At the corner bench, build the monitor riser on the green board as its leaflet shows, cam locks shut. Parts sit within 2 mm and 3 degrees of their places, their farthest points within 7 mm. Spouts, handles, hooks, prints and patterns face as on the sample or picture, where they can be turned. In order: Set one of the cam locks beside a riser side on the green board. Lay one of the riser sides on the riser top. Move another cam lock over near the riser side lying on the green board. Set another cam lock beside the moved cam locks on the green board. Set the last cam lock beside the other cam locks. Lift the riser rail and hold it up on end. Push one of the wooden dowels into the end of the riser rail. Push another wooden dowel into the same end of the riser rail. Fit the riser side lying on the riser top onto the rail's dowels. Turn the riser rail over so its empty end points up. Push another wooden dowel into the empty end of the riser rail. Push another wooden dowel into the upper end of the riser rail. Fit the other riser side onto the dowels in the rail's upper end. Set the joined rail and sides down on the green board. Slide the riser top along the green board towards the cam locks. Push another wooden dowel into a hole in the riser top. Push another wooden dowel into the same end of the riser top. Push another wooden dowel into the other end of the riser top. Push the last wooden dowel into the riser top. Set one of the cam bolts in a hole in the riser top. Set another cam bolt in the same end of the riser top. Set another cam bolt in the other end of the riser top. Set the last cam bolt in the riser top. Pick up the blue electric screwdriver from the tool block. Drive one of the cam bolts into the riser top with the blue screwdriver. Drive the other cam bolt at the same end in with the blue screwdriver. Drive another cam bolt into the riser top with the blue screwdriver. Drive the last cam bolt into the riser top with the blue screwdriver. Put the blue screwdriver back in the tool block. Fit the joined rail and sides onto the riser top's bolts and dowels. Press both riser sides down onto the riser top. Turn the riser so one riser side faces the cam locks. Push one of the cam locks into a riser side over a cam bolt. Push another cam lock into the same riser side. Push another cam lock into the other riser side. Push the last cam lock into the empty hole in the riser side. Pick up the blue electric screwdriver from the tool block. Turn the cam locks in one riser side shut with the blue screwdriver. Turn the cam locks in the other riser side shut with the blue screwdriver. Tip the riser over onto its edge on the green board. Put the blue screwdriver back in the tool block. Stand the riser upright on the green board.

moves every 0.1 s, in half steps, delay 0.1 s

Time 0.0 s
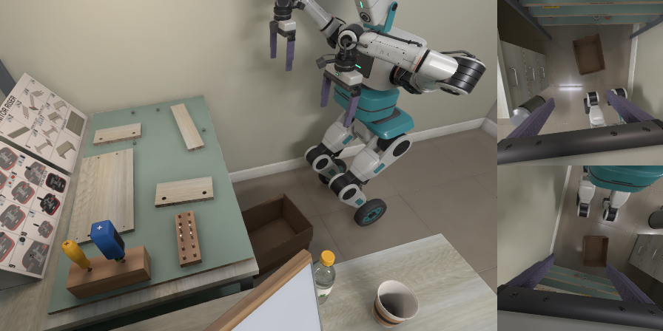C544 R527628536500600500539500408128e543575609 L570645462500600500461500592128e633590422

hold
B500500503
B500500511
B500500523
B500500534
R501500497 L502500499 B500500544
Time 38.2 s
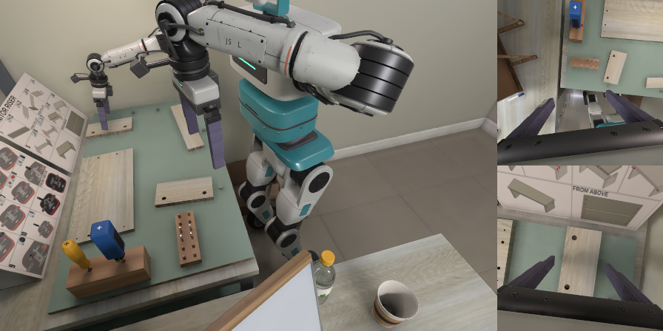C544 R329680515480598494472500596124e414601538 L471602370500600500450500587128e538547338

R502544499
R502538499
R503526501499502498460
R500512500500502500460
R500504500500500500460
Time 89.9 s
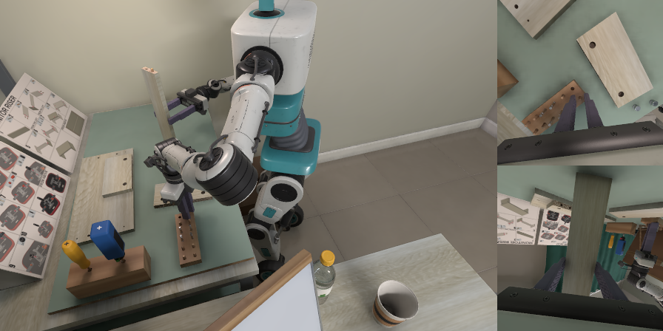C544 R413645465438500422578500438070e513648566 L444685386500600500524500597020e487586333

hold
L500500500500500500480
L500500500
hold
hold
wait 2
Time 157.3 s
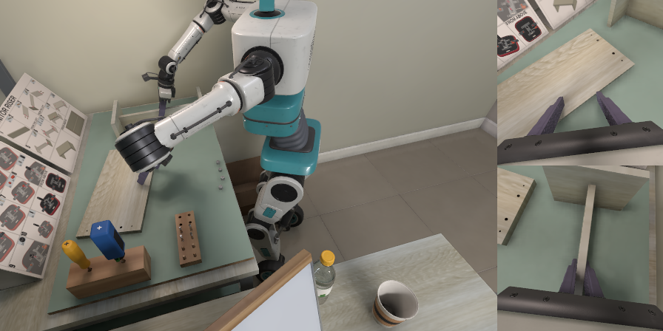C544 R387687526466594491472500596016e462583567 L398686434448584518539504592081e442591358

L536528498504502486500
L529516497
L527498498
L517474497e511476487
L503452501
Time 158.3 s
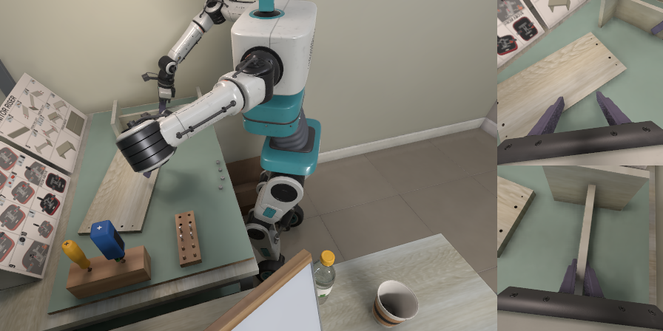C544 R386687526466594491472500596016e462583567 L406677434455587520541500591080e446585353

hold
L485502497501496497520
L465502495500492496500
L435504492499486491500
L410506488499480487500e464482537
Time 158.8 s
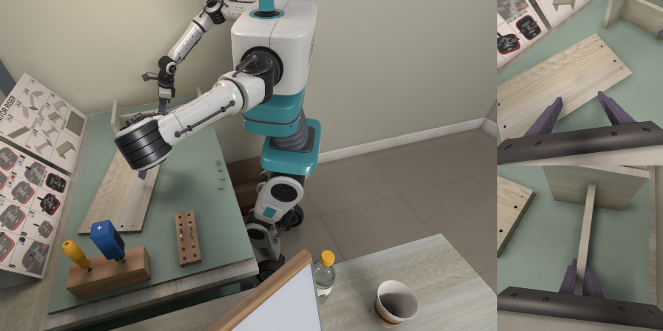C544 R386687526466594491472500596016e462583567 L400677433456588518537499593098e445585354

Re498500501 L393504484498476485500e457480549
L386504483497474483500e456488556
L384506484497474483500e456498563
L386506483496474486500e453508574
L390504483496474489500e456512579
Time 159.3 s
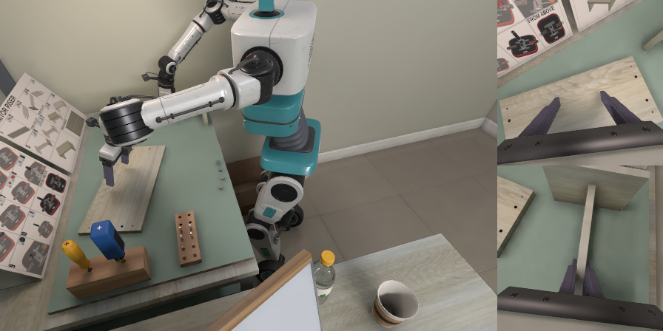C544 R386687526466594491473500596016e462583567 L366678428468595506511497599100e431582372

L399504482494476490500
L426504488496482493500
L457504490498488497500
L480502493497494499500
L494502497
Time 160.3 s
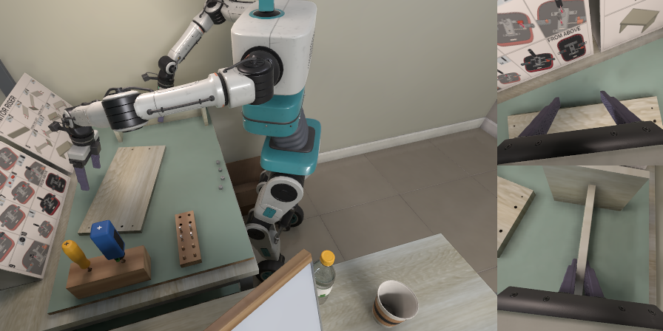C544 R386687526466594491473500596016e462583567 L349680425474597499497500600100e425587387

L502538499
L502538499
L502528499
L503516501
L505506501
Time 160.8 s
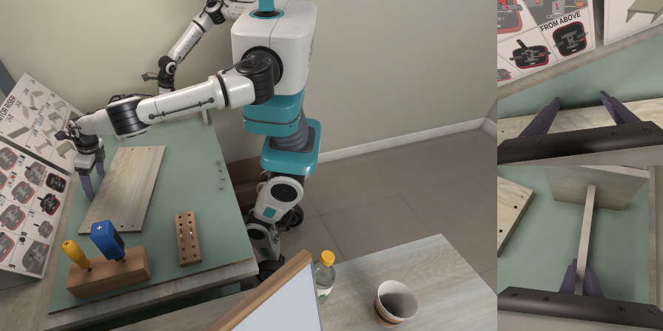C544 R386687526466594491473500596016e462583567 L350689425474597499497500600100e425592389

L514502501
L522500499
L530500499
L539502500e508480474
L549504501501502497500
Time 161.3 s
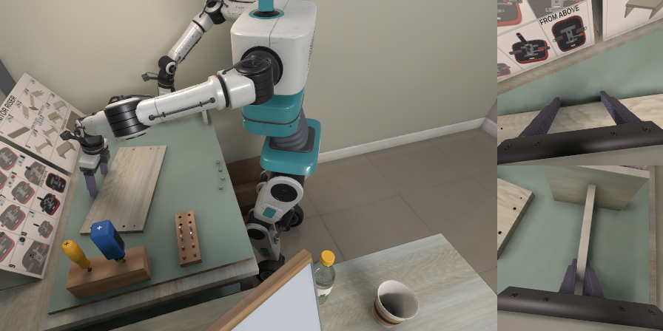C544 R386687526466594491472500596016e462583567 L354688425473596499497500600100e426591385

L551506500
L546508499
L538508498499502494500
L528510500
L516510500
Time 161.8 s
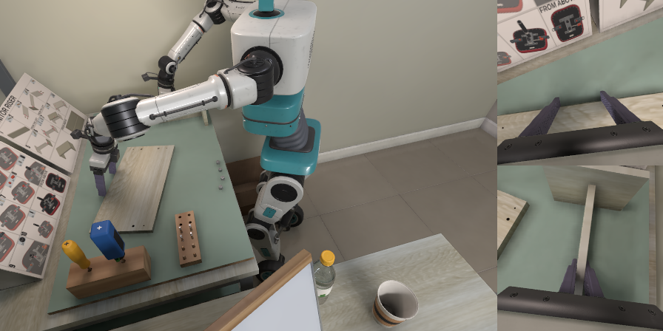C544 R386687526466594491473500596016e462583567 L362688425471596500498500600099e428587379

L511502498
L506490499
L502468499
L498452501
L497458499
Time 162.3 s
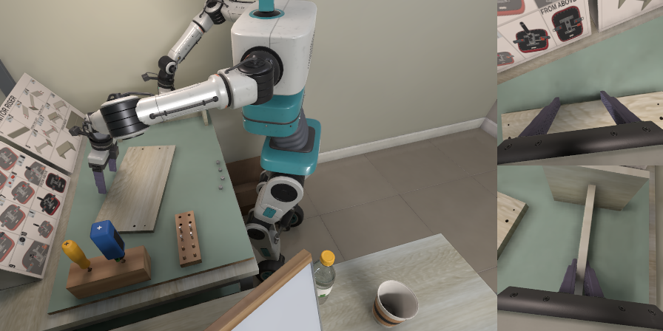C544 R386687526466594491473500596016e462583567 L362681425474596500498500600100e429584378

L500474500
L500488500e502488499
Le499494503
hold
L498500501
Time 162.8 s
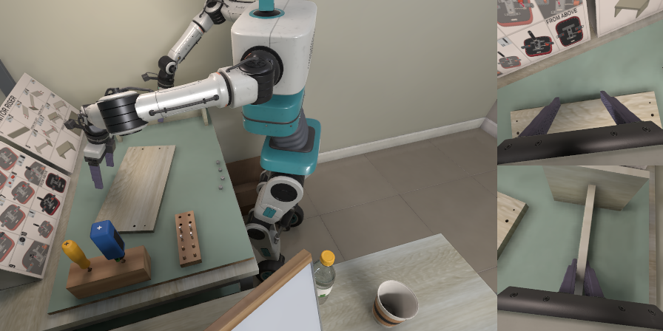C544 R386687526466594491473500596016e462583567 L363678425474597499498500600100e429582377

hold
hold
L512500488500500500460
L530500476501500497460
L554498454501500495460
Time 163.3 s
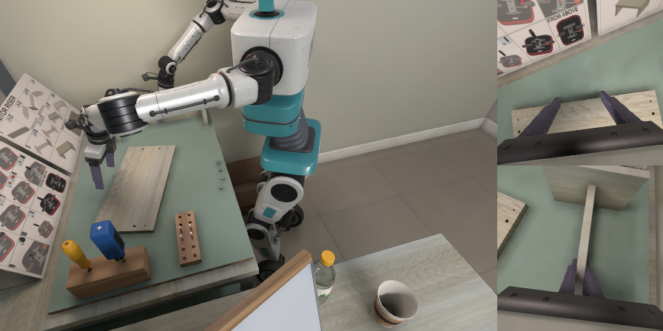C544 R386687526466594491473500596016e462583567 L364678423474597499498500600100e429582376

L577498437500500493500e544488428
L588498425499500491500e556484421
L593496422499500491460
L595496421499500491463
L597498420499500491500
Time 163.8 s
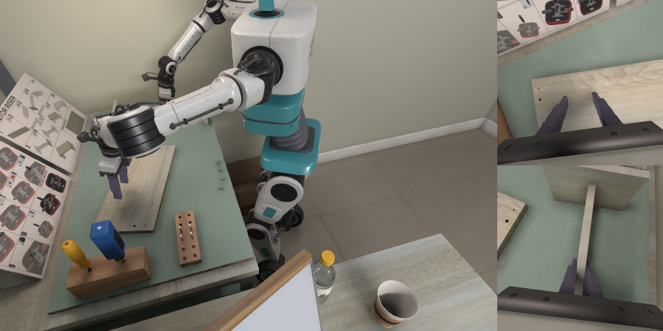C544 R386687526466594490473500596016e462583567 L387677405480598500498500600059e443579356

L597498420498500489500
L594496419498500489500
L594496419499500491500
L595496421499500491500
L595496421498500489500
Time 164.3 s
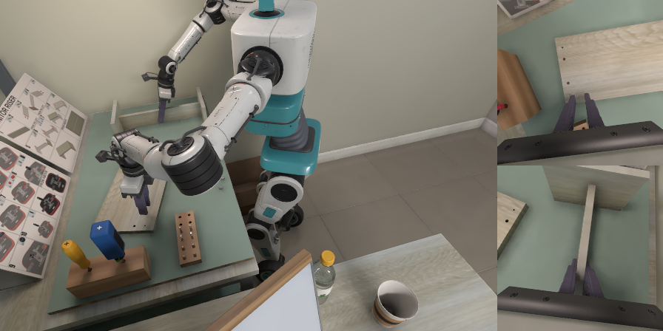C544 R386687526466594490473500596016e462583567 L413675383487599500499500600022e472584337

L597498420500500488500
L596498418501500490500
L594496419499500491500e622512503
L592498423498500492500e612510513
L586502429498500492500e599504519
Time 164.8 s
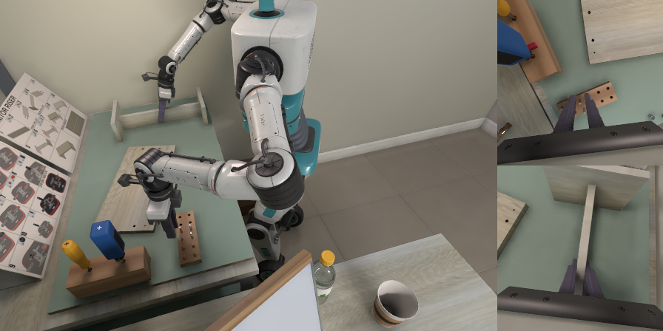C544 R386687526466594490473500596016e462583567 L442674359496600500499500600022e514589334

L569512443498500492500e572496516
L545526462e537496511
L523538480500498496500e508500502
L508544493e491502496
L499534498500500500500e489506497
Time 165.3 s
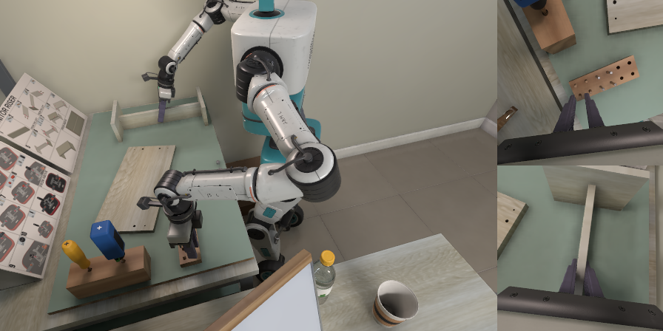C544 R386687526466594490473500596016e462583567 L454682350500600500498500600022e523589336

L498520501e492502498
L500510500
hold
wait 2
L499500503
L499500503500500500478
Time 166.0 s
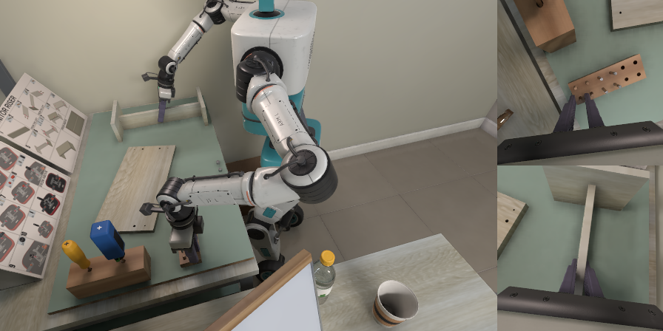C544 R386687526466594490473500596016e462583567 L454685350500600500498500600022e522590336

hold
hold
hold
hold
hold
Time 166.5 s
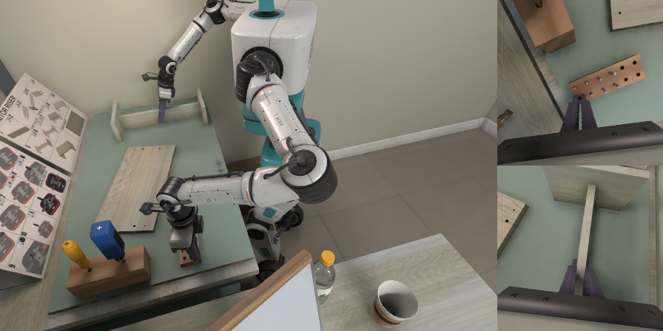C544 R386687526466594490473500596016e462583567 L454685350500600500498500600006e522590336

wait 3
L501496502
L501490502
L500472500
L497450502
L487428505e505496501
L471416510e486502496
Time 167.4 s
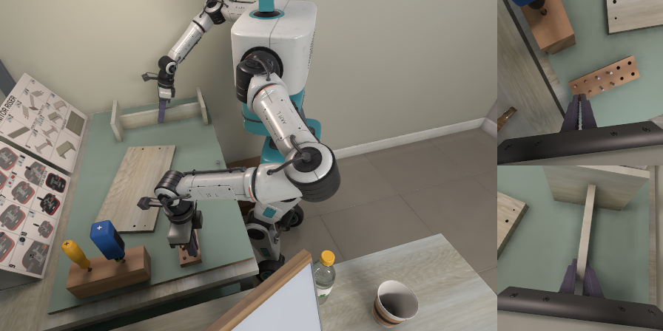C544 R386687526466594491473500596016e462583567 L453678350500600500498500600006e524588336

L444418519e450500485
L419428529e413500479
L403456536e391496480
L393484539e379484487
L385498542e370482500
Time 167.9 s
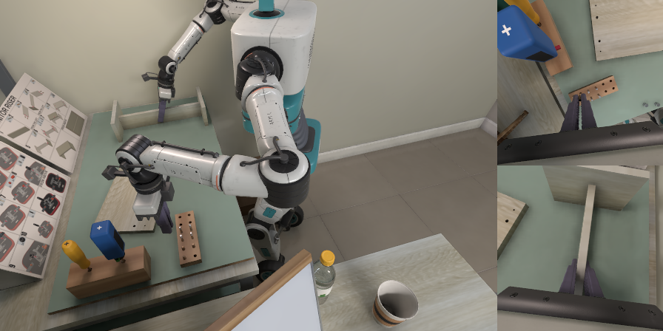C544 R386687526466594491473500596016e462583567 L436659357500600500499500600006e507588333

L380500545
L376500545
L376502545
L385518542
L397538537e401492553
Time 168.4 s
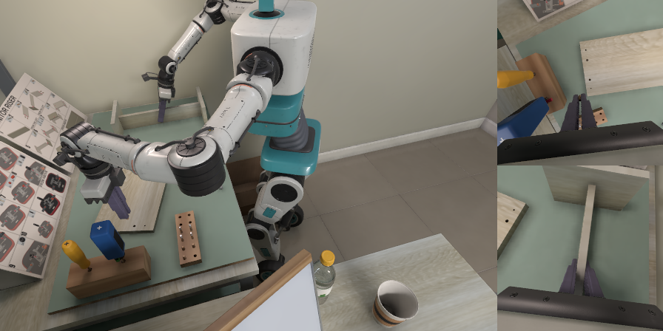C544 R386687526466594490473500596016e462583567 L400659370501600500498500600006e464583340

L415566529e415502549
L433582523e433516548
L455572515e454518536
L474548506
R502502499499500498500 L488524500
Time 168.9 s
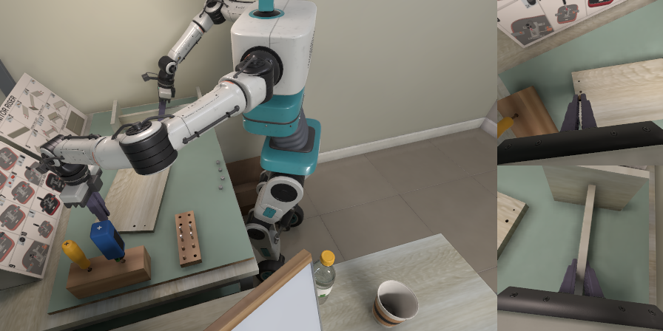C544 R386687526466594490473500596016e462583567 L382675377501600500498500600006e448585351

hold
hold
L500500500
hold
L503504501
L507508500
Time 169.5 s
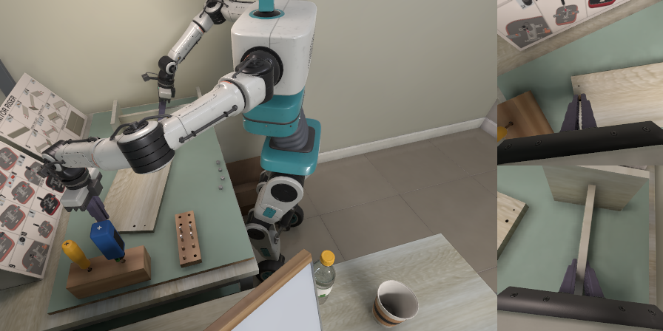C544 R386687526466594490473500596016e462583567 L380678377500600500498500600006e447586352

L511512498
L513514499
L509514499
L503514501
L500512500
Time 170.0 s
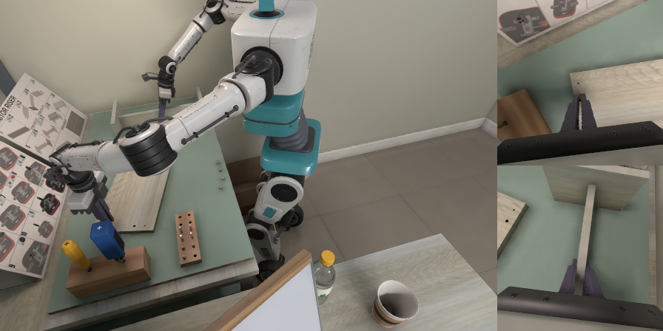C544 R386687526466594490473500596016e462583567 L383682377500600500498500600006e448587352

L500512500
L500510500
hold
L502504499
hold
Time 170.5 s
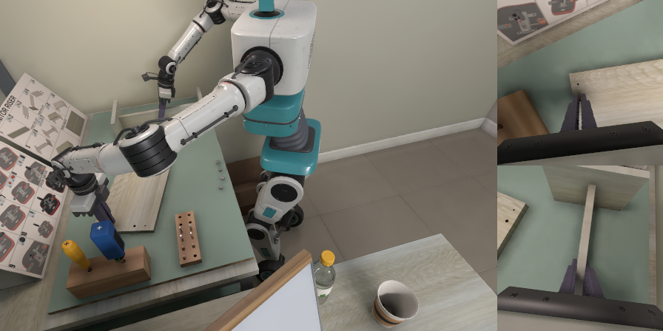C544 R386687526466594490472500596016e462583567 L383684377500600500498500600006e448587352

hold
hold
hold
hold
L499504498500500500514
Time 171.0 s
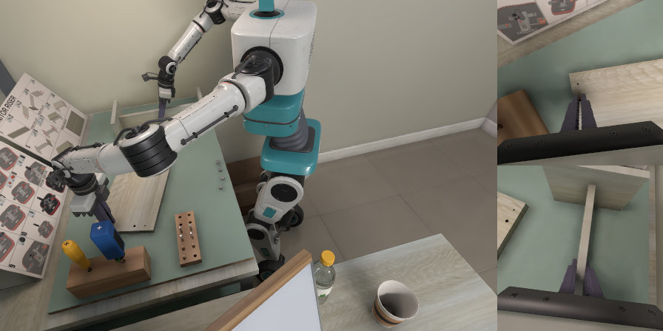C544 R386687526466594490473500596016e462583567 L383684377500600500499500600006e448587352

L497502499
L500508500
L497510499
L500508500
hold
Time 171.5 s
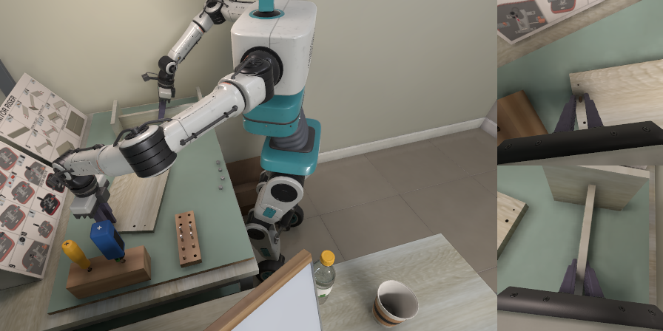C544 R386687526466594490473500596016e462583567 L383686377500600500498500600020e447588352

L501494502
L500486500
L499472498
L499464494
L501474486
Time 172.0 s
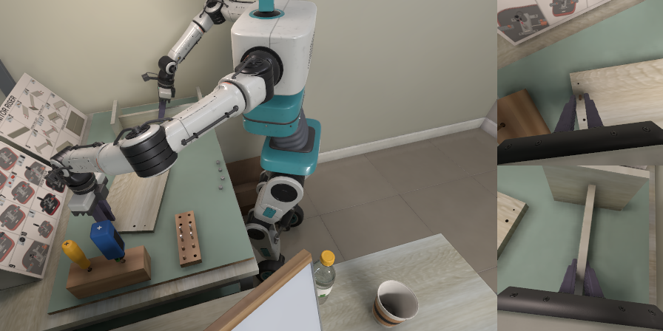C544 R386687526466594490473500596016e462583567 L383681376500600500499500600020e448587351

L501494481
L500510484
L499522491
L501528497
L499530498
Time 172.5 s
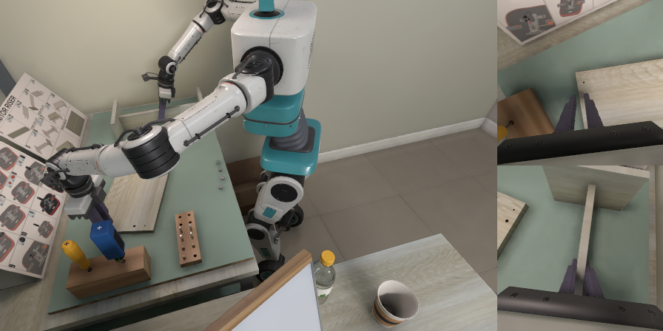C544 R386687526466594490473500596016e462583567 L383682373500600501498499600020e449587350

L502532499
L503526498
L503508498
L505484497496500498503
L518446494497500499503e525478479
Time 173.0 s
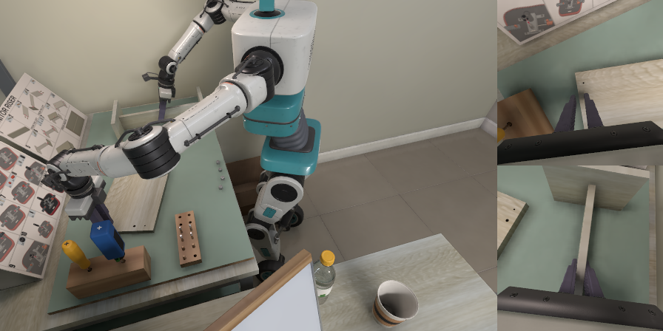C544 R387687526466594490473500596016e462583567 L383682373500600501499499600020e449587351

L533416492500500500503e543468463
L555418487500500500500
L575434482
L594462478
L606486475
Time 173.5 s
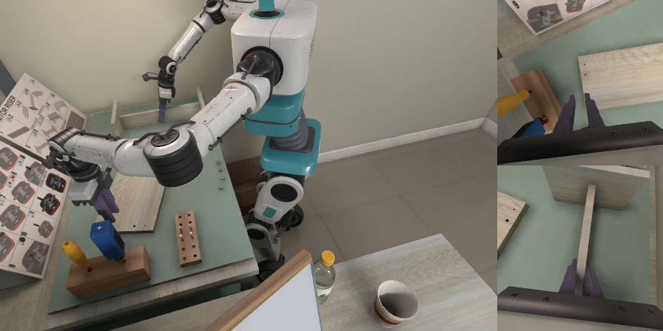C544 R387687526466594490472500596016e462583567 L397663369499600500499500600023e463582341

L617498474
L623502472
L624504471e627518484
L623510472e631520495
L619536474e629510506
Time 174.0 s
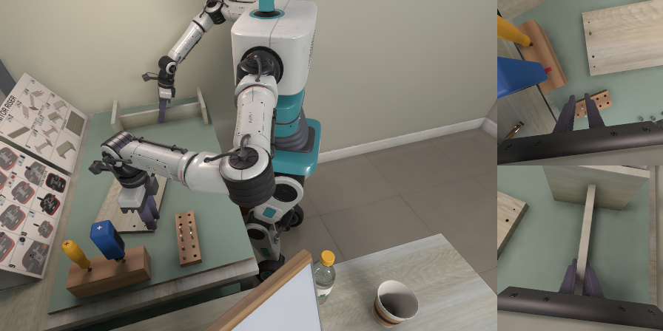C544 R387687526466594490472500596016e462583567 L430663362499600500499500600023e496586332

L610560475e609500515
L576564483e568498513
L539558491e525498506
L514554496e499498498
L503550498e482504497
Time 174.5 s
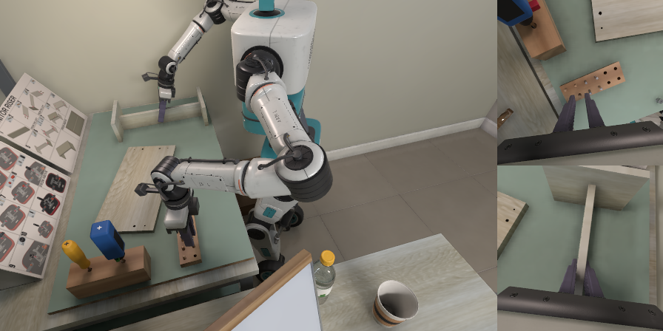C544 R387687526466594491472500596016e462583567 L451678357500600500499500600023e520587335

L499536498
L498522501
L500510500
hold
L500500500
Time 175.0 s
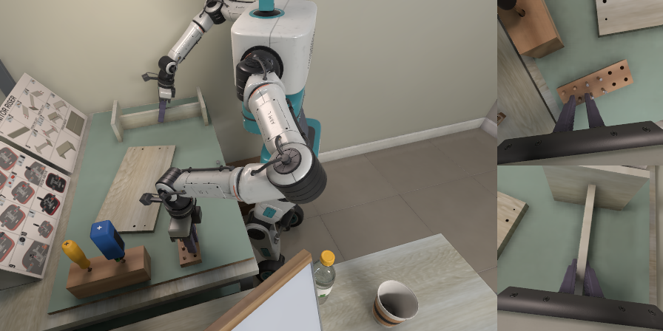C544 R387687526466594491472500596016e462583567 L452685357500600500499500600023e516587334

hold
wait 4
L500500500500500500477
hold
hold
hold
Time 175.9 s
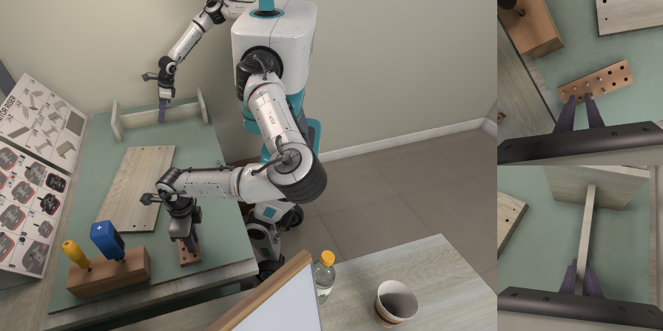C544 R387687526466594491472500596016e462583567 L452685357500600500499500600009e516587334

hold
hold
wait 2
L500496500
L498484501
L497466499
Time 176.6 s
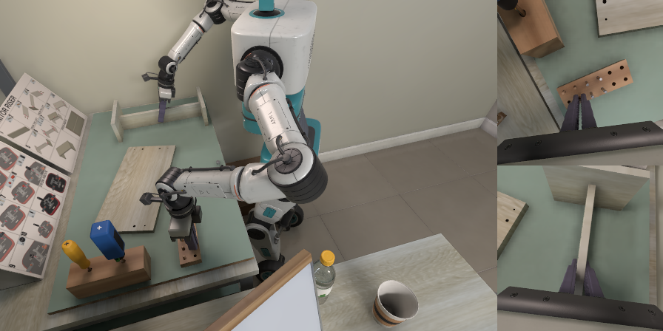C544 R387687526466594491472500596016e462583567 L452684357500600500499500600006e517587334

L496448500
L483442507e498504501
L456458516
L424480528
L398502539
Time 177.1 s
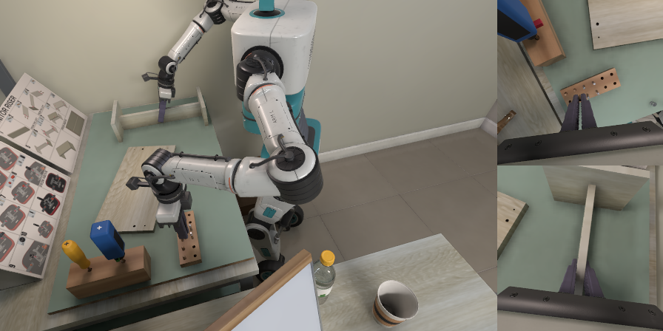C544 R387687526466594491472500596016e462583567 L445672360500600500499500600006e515587334

L383516545
L377520547
L377518544
L382518544
L396516540
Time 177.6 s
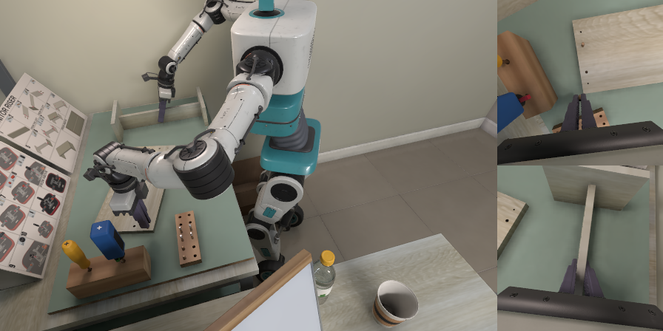C544 R387687526466594491473500596016e462583567 L412676372501600500499500600006e477584335

L426512527
L457508514e459494521
L481502504
L497500502
hold
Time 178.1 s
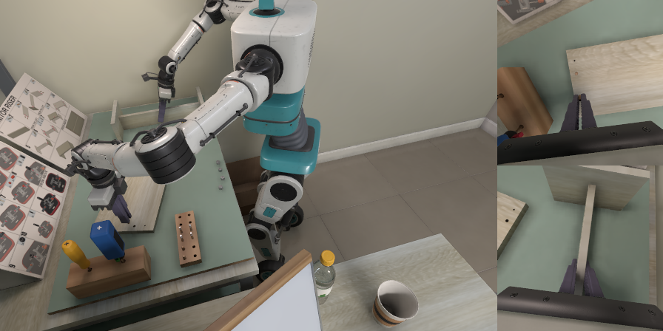C544 R386687526466594491473500596016e462582566 L398678377500600500499500600006e459583343

hold
L503502498
L506506499
L512512500
L514514501
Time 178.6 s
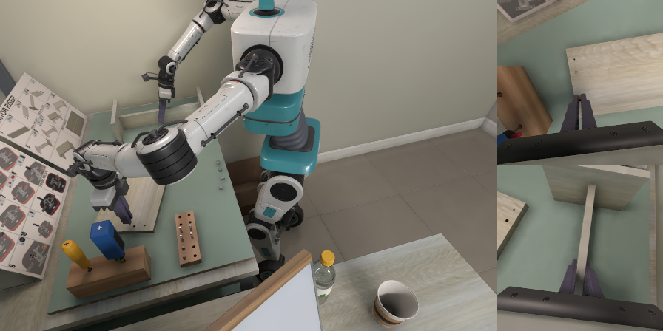C544 R386687526466594491473500596016e462582566 L399679377500600500499500600006e460583343

L509514499
L503514498
L500514500
L500512500
L500508500
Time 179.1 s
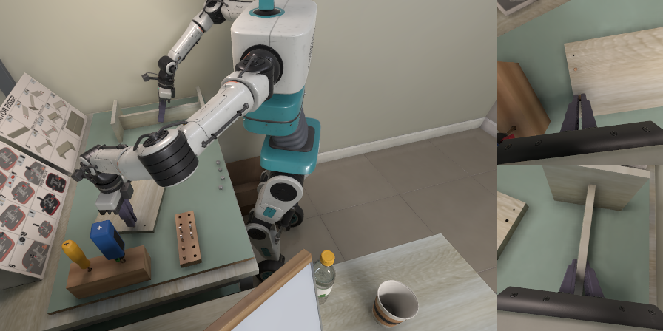C544 R386687526466594491473500596016e462582566 L401683377500600500499500600006e460584343

L498506501
hold
hold
hold
L504504500
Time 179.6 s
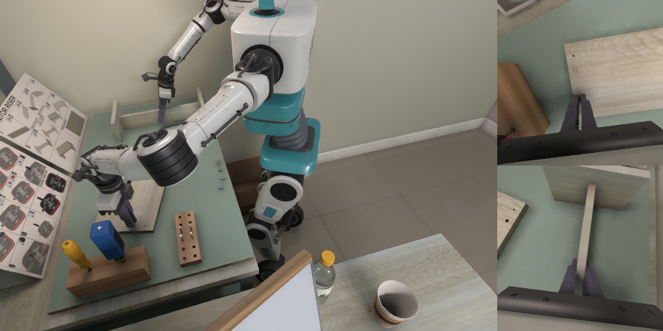C544 R386687526466594491472500596016e462582566 L400683377499600500499500600006e460584343

L500504500500500500514
hold
L500508500
L500510500
L500510500
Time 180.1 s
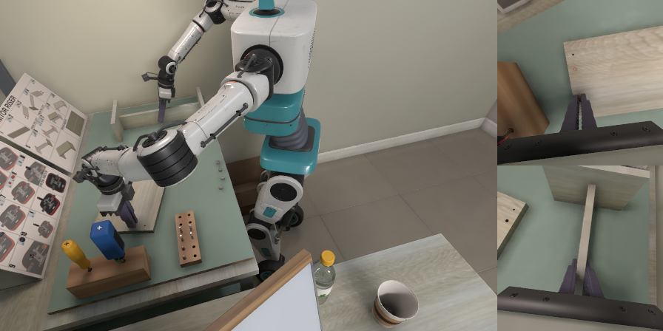C544 R386687526466594491472500596016e462582567 L401685377500600500499500600016e459584343

L500506500
hold
L498492501
L499482498
L500470496
